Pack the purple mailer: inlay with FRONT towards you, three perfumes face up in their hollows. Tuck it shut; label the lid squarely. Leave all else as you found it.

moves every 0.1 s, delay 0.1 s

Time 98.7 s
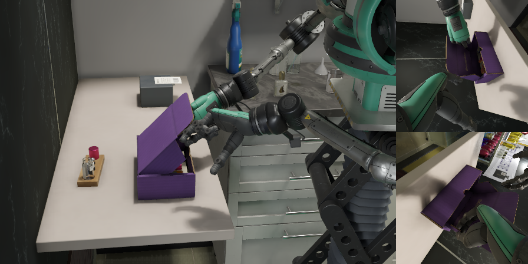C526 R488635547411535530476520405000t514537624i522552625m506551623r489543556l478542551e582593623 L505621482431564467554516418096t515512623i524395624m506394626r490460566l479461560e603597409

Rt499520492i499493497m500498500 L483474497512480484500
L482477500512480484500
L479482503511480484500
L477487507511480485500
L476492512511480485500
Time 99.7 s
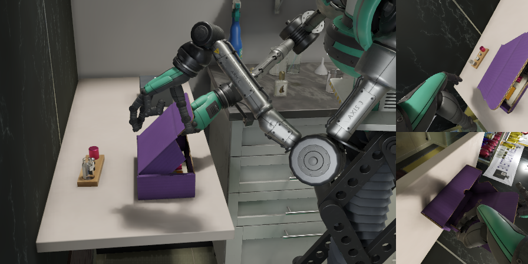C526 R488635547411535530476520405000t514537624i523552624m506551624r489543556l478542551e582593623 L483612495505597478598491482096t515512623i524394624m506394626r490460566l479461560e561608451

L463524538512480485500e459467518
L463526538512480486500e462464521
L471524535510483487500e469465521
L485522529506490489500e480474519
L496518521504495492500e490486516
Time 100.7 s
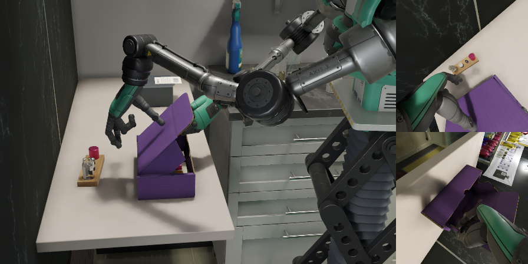C526 R488635547411535530476520405000t514537624i523552624m506551624r489543556l478542551e582593623 L468629521542591505590458512096t515512623i524394624m506394626r490460566l479461560e537585469

hold
hold
L500500500
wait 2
Rt499511497i500497499m500499500 L503502500500501500500
Rt501500500i500499500m500499500 L507503499500502500500
Rt500499500i500501500m500501500 L506502499500502500500
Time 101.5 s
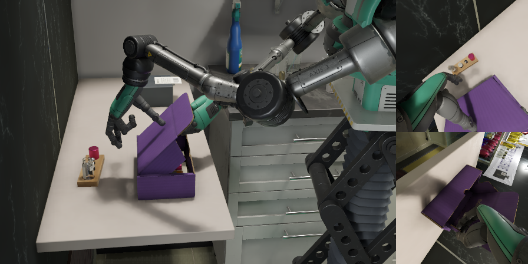C526 R488635547411535530476520405000t514537624i523552624m506551624r489543556l478542551e582593623 L469629522542591505590458511096t515512623i524394624m506394626r490460566l479461560e537586469

Rt500499499i500502500m500503500
Rt499499499i500503500m500504500
Rt499499499i500504500m500504500
Rt500494500i500508501m500509501r500498504l501498502
Rt500494500i500508501m500509501r500499503l500499502
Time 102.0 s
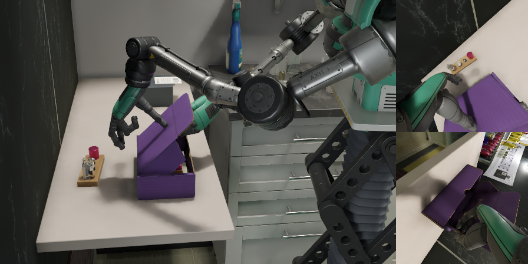C526 R488636547411535531475521405007t514532624i523555624m506555624r489543556l478542551e582593623 L470630521542591505590458509096t516512623i524394624m506394626r490460566l479461560e538587468

Rt501495500i501506501r500498507l500499504
Rt501498500i501503500r500500504l500499503
R502499500500500501500t501502500r500500504l501498504
R510498499502498502500i500501500m500501500r500500502l501499503 L501501500500500499500
R519497501503497503500r500500502l501499503 L501502500t499500500
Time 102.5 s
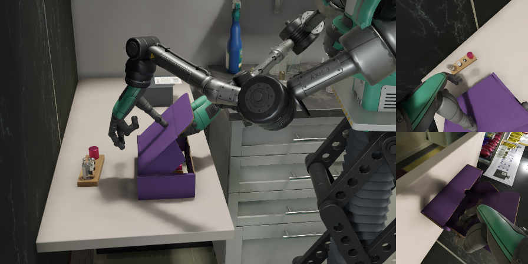C526 R488635547411534531475521405022t515527624i524563625m506564625r490541563l478540556e582593623 L470629521542591505590458509096t516512623i524394624m506394626r490460566l479461560e538587468

R521496512502497502500t500502500r500500502 L502502500500500498500
R517496527500500500500l500500502 L502503500500500497500t499500500
R509496541497503496500r500499501l500500501 L502504500500500497500
R502495545495506493500 L502504500500500498500
R500493536492509490500 L502503501501500498500
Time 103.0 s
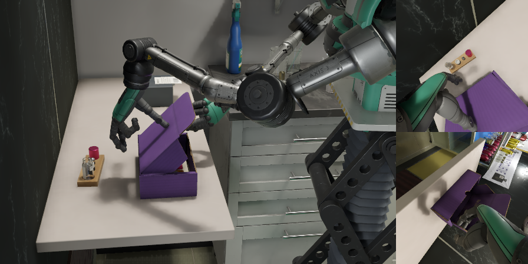C526 R496634556411534529477521405021t515529624i524564625m506566625r490541566l478539559e590586631 L471631521547588505588453509096t515513623i524394624m506394626r490460566l479461560e538586470

R501490522489512487500 L502503501501500497500
R502487513487514485500 L502503500500500497500t501499500
R502486508486515483500 L502504499500500498500
R503486505486516483500 L502504500500500498500
R503486504486516483500 L502504500500500498500
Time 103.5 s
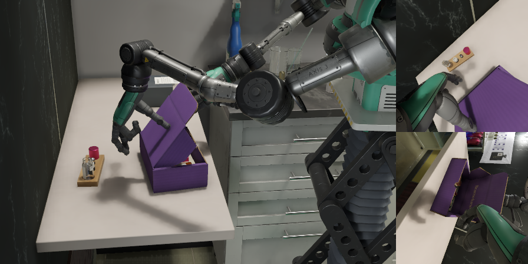C526 R498629569429560537460509409020t515529624i524564625m506565625r490540566l478539559e591575638 L472632521551586505585449509096t515513622i524394624m506394626r490460566l479461560e537585471

R503486503486515482500 L502504501500501498500
R503486503485515482500 L502504501500500498500t501497501e498496499
R503487503485516482500 L502503500501500498500e496496498
R503488503486516482500 L502504499501500497500e497496498
R504488502486515482500 L502504500500500497500t500496501e497496500
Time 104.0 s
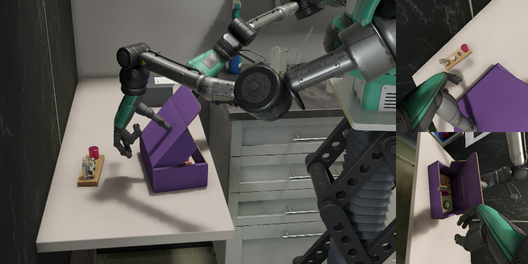C526 R501623571463587532437502422020t515529624i524564625m506565625r490540566l478539559e588571638 L473634522555583506583444508096t515513622i524394624m506394626r490460566l479461560e536583471

R504488502485516483500e495493501 L502504500500500498500e498496500
R504489502485516483500e496493501 L502504501500500498500e498497500
R505490502486516482500 L502504500500500498500e498496500
R506492501486515482500 L502504500500500498500e498497500
R505491500486515484500 L502503500500500498500t500495501e498496500
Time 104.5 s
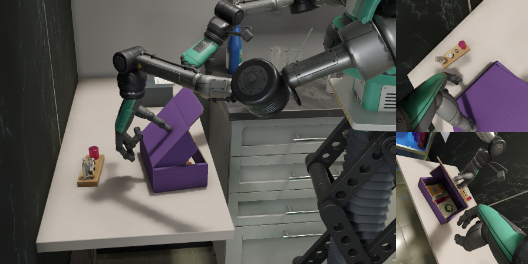C526 R505618571500599511418507443020t515529624i524564625m506565625r490540566l478539559e585568639 L474636522560580506579439508096t515513622i524394624m506394626r490460566l479461560e535581472

R504494500489511487500 Le499497500
R502495501493507492500 L501502500500500499500
R501498501497504496500
R501500500
hold
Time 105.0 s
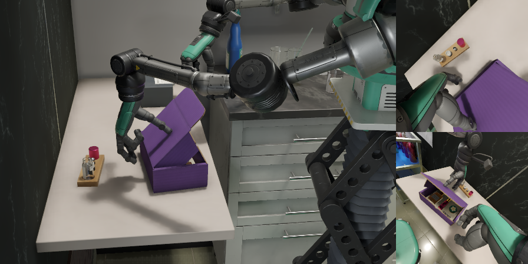C526 R507615571520598492411514456020t515529624i524564625m506565625r490540566l478539559e585567639 L475637521563577506577437508096t515510623i524394624m506394626r490460566l479461560e534578473

hold
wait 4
Rt505502500i501506501m500501501
Rt529515496i502522501m501512503r500499508l501500502 Lt501499500
Rt547533484i503553491m501544503r498512538l500501517
Rt544549468i502566476m499570489r494556553l492526542
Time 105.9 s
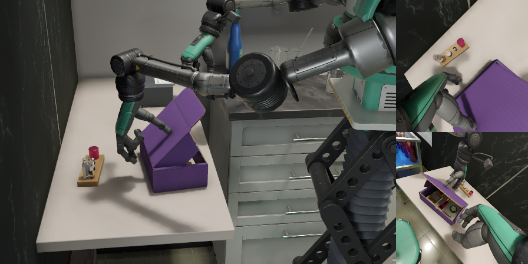C526 R507615570520598492411514456024t534537623i525579627m506572627r490539571l479538561e585567639 L475637521563577506577437508096t515509623i524394624m506394626r490460566l479461560e534578473

Rt518556457i500550475m498566479r493599525l479568534
Rt495544464i500524484r495590493l479579506
Rt492522481i500509492m499514490r499541485l487550490
Rt495506495i499500501m499506495r500510492l498518489
Rt498491507i493476518m499478513r501489508l500502499
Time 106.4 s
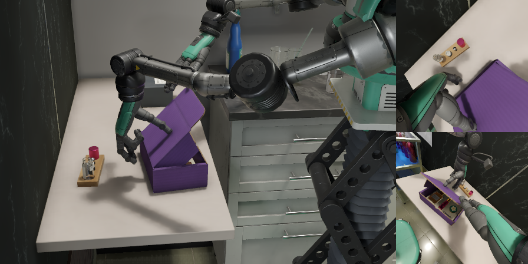C526 R507615570520598492411514456028t562600576i526640601m505647609r483637605l458615592e585567639 L475637521563577506577437508096t515510623i524394624m506394626r490460566l479461560e534578473

Rt491477513i491443528m499429514r503448515l503479511
Rt479464512i493421519m501402480r506411491l513438505
Rt468457499i497438506m502425452r506420457l517428478
Rt472466492m502468454r501458448l513450459
Rt482480493i500494499r501490469l508483468
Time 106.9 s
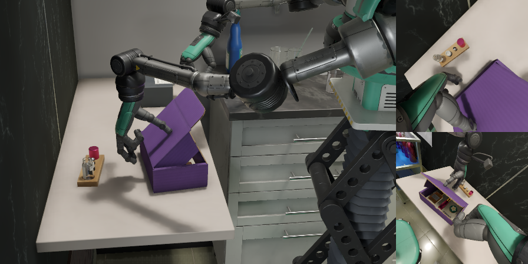C526 R507615570520598492411514456000t535559587i517555627m505545586r489543586l472545586e585567639 L475637521563577506577437508096t515510623i524394624m506394626r490460566l479461560e534579473

Rt493492498i500497499r501499491l503498485 Lt501498501
Rt498498498i500496499r501500497l501500494
Rt498498499
Rt497499498r500500499 Lt501498500
hold
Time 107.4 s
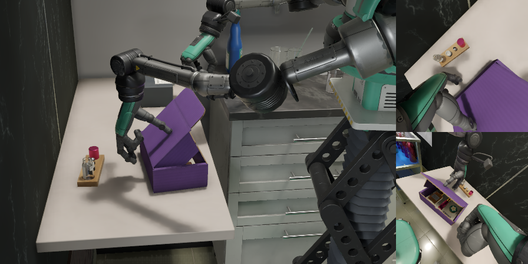C526 R507615570520598492411514456000t523544582i517549625m506543575r490540566l477539560e585567639 L475637521563577506577437508096t515510623i524394624m506394626r490460566l479461560e534579473

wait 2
Lt501498501
Lt501497501
R502500490500500501500 Lt501497501
R504500475 Lt501498500
R506501460499500502500
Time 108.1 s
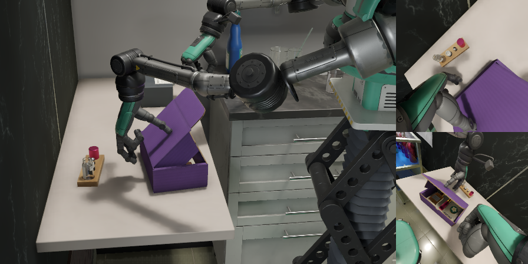C526 R508615568519598492411514456000t521544581i517549625m506543575r490540566l478539560e584568639 L475637522563577506577437508096t515510623i524394624m506394626r490460566l479461560e534579473

R507501451499500503500
R507501446500500504500
R508502444500500504500
R506504447499500506500m500501500
R503506453498499509500
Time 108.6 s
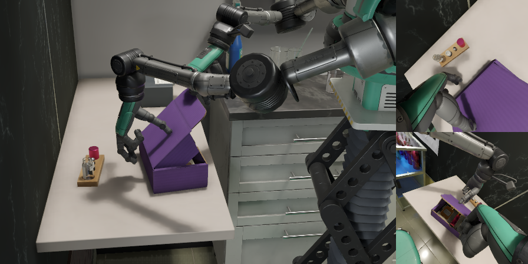C526 R511616541513599491410508456000t521544581i517548625m506543574r490540566l478539560e573580628 L475637521563577506577437508096t515509623i524394624m506394626r490460566l479461560e534579473

R498509466498500511500
R493513480498500513500
R491516490498500513500m500500501
R491518497498500511500 Lt502500500
R492519501499500509500i499505502m500500502
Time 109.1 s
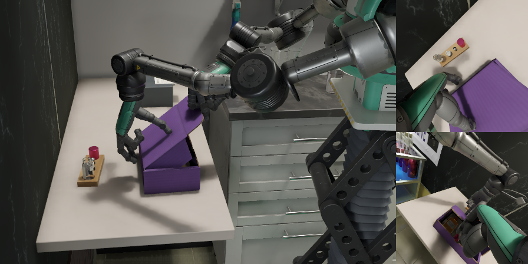C526 R508621527491599488411487456000t521544581i518543623m506544573r490540566l478539560e571590620 L475636521563578506577437508096t515508623i524394624m506394626r490460566l479461560e534578473

R492520502499500507500i499506502
R493520502499501506500i499506502
R493521503500501505500m500501503
R492522503500501503500i499506502e505504500 Li500505502m500505501
R490523503500501502500 L502503501i500507503m500507501
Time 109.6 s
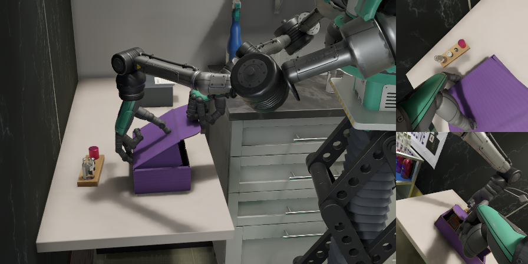C526 R506629526478597486414474456000t521543580i518543623m506543572r490540566l478539560e577593620 L474636521561579506578438508096t516508623i524388622m507388624r490460566l479461560e534578473

R488523503i499508503m500501505 Li500509504m499510502
R486521502i498509503 Li499510504m499511502
R486515502i498510504m500502506 Li499511504m499512502
R489510503i498512504 Li499512504m499512502
R493506503i498511503 Lm500511502
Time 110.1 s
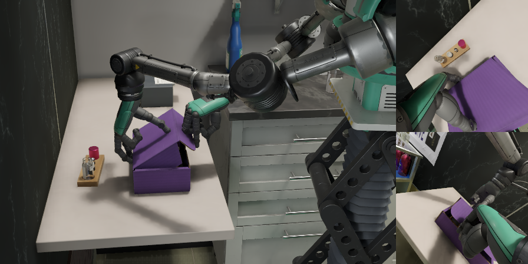C526 R503638526476596486414472456000t521544581i517548624m506542575r490540566l478539560e578596618 L474636521562578506578438508096t516510622i524391623m506390624r490460566l479461560e534578473

Ri499506502 Lt500498501i500511504m500511503
Ri500498499 Lm500512503
Ri501494498m499503502 Li500511504
Rm499503501 Li500511504
R497501503 Lt499497500m500512501
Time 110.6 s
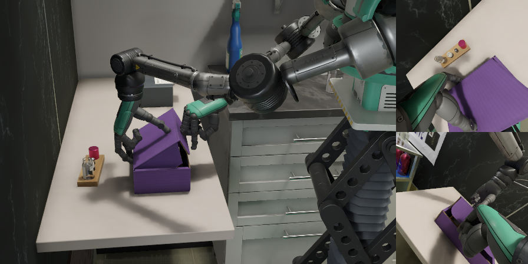C526 R502639526476596486414472456000t521544581i517547624m506543575r490540566l478539560e578596618 L473636521561579506578438508096t516511623i524393624m506392625r490460566l479461560e534579472

Ri500502501
Ri500502501 Li499510503
hold
Li499510503
Rm501502502
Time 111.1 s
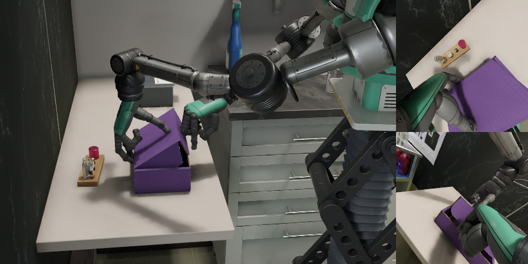C526 R502639526476596486414472457000t521544581i518548625m505543574r490540566l478539560e578596618 L474637521562579506578438508096t516510622i524394624m506393625r490460566l479461560e534579472

Lm499511501
hold
Lt499498501
hold
hold
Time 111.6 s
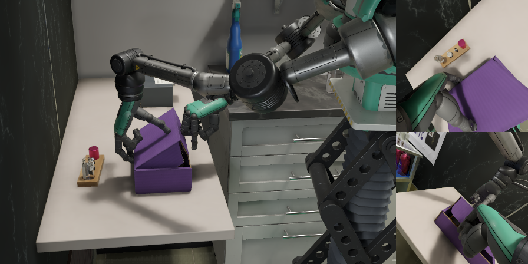C526 R502639526476596486414472456000t521544581i518548625m507544574r490540566l478539560e578596618 L474637521562578506578438508096t516510622i523395625m506394625r490460566l479461560e534579473

Lm500509501
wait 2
Li500508502
hold
Lt499497500m500508501
Rm499502502
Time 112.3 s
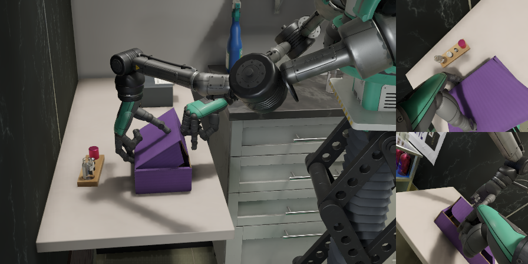C526 R502639526476596486414472456000t521544581i518548625m507544574r490540566l478539560e578596618 L474637521562578506578438508096t516510623i524395624m506395625r490460566l479461560e534579473

Lm500508502
Lt499497501
hold
Lt499497501
Li500508502m501508501
hold
Rm501503502
Li500507502m500507501
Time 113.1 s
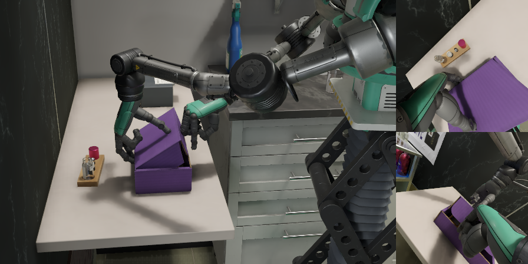C526 R502639526476596486414472457000t521544581i518548625m506544574r490540566l478539560e578596618 L474637521562578506578438509096t515510623i524395624m507394626r490460566l479461560e534579473

hold
Li500508502
Rm500502503 Li500509503
Li500510503
Li499511503
Rm499502502 Li499511503
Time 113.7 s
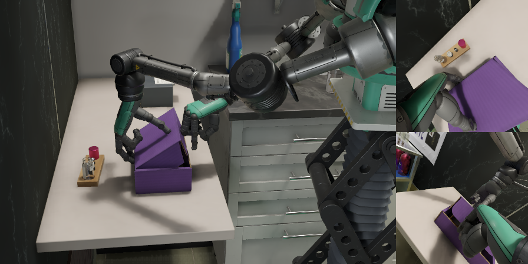C526 R502639526476596486414473456000t521544581i518548625m507544574r490540566l478539560e578596618 L474637521562578506578438509096t515510623i524395624m507394626r490460566l479461560e534578473

Li499511503
Li499512503
hold
Rm500501502 Lm500506500
hold
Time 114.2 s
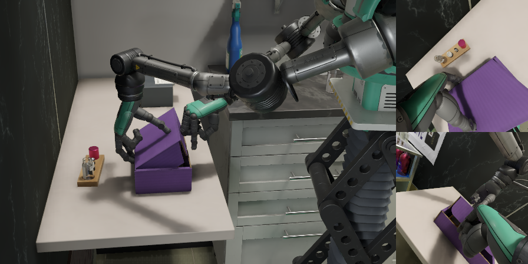C526 R502639526476596486414473457000t521544581i518548625m506544574r490540566l478539560e578596618 L474637521562578506578438509096t515510623i524396625m506394626r490460566l479461560e534579473

hold
Li500512503
Lm500505501
Li499513503
Rm501502502 Li499513503
Lt500497501m500505501
Lm500504501
hold
Lt500497500
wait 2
Rm499502501
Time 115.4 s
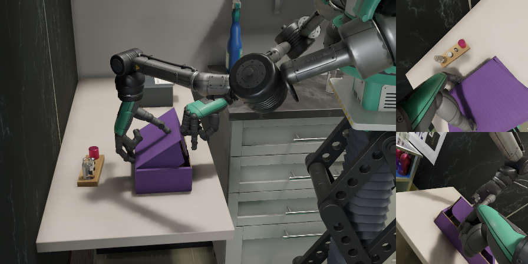C526 R502639526476596486414473456000t521544581i518548625m507543575r490540566l478539560e578596617 L474637521562578506578438508096t516510622i524396625m506394625r490460566l479461560e534579473

Lt499497501m500503500
hold
R497501503
R495503503 Lt500497501
R493504503
R492505504501500499500
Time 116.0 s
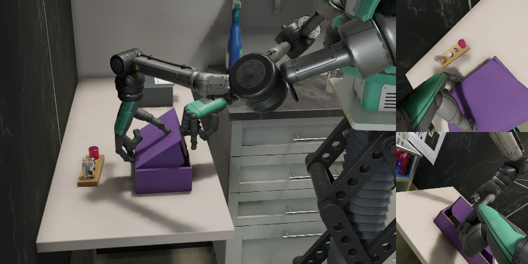C526 R502639526476596486414472456000t521544581i518548625m506544574r490540566l478539560e578596618 L474637521562578506578438508096t515510623i524396625m506394625r490460566l479461560e534579473

R492507505 L504501501500500500500m500502501
R494508505m501502502 L504502501500500502500t500498500
R497508504 L505503501500501504500
R499507503m501502503 L506504501500501506500
R499507504 L507504501499500506500t500498500
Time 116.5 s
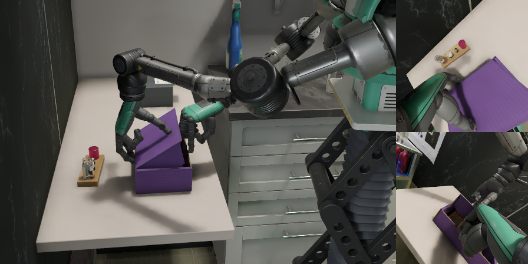C526 R500642527476596486415472456000t521544581i518548625m506544574r490540566l478539560e578597617 L474637521559580506580440508096t515510623i523396625m506394626r490460566l479461560e535581470

R499507504 L507504501499500506500
R498507504 L506505502499500506500
R498507504 L506505502499501506500e505508487
R498506504m499502502 L506505501499501506500m500501500
R499502504 L506505501499500506500
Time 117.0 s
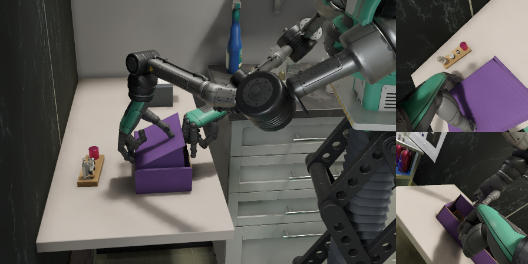C526 R502646527476596486415472456000t521544581i518548625m507544575r490540566l478539560e580598617 L475638522550587505586450509096t515509622i523396625m506394626r490460566l479461560e537585465

R502499505 L507505501499500507500
R509495505 L507506502500501507500
R515492505 L507507501499501507500m500499500
R523491506 L506506501499500508500
R526493506e512492513 L506506501499500510500i500510502
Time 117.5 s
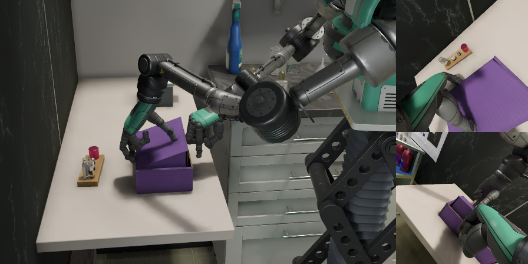C526 R506645528476596486414473456000t521544581i518548625m506544575r490540566l478539560e583597619 L476639522540591504591460509096t515510622i523398625m506395626r490460566l479461560e539589460

R522494505m500499499 L505506500498500515500
R514496503m500498498 L506505500497500518500
R507499502 L506503500498500520500i500506501
L505501500498500520500i500505501
L504500501498501517500
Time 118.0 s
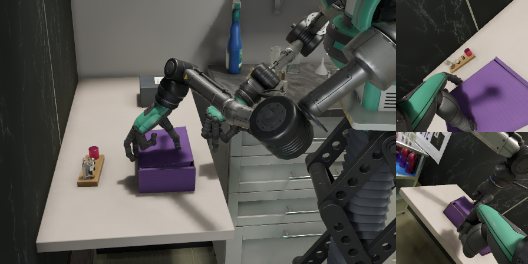C526 R516643530477596486414473456000t521544581i518548625m506544575r490540566l478539560e588595623 L478641522515599501598485510096t516510622i523403626m506394626r490460566l479461560e544594453

L504499501498501515500
L504499500498500514500i500503501
L503499500499500512500i500496499
L501500500499500507500i500490498
L500502499i500489497
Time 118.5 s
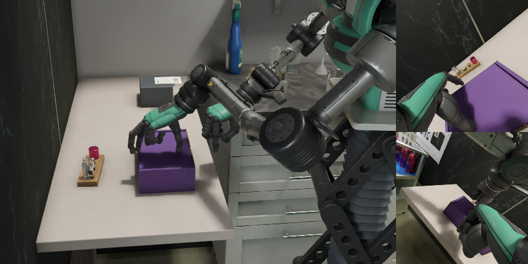C526 R516643530477596487414473456000t521544581i518548625m506543574r490540566l478539560e588595623 L479640522489599499599511510093t515509622i523406627m506394626r490460566l479461560e548597449

Li500492498
hold
hold
hold
hold
